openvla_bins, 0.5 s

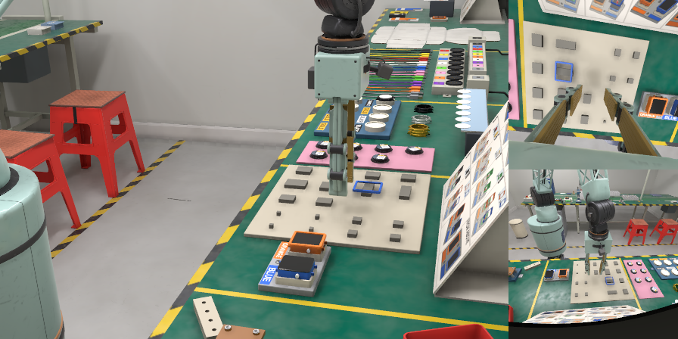R 164 13 1292, 3 93 35, -29 35 -89, 59. Camera 1371, -4 -93 -37

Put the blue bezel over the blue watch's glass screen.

152 120 183 128 128 128 85
